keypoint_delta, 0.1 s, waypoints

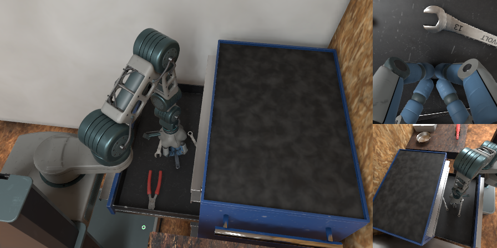R -53 1130 632, 6 100 -2, 58 -2 81, 11, tips 0 -14 157, 13 0 158, 0 16 158, -16 0 158. Camera 1819, -1 83 56, 100 1 0

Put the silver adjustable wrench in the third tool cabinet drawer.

R500504500507500510494501491t500505496i490500492m500488492r513500492
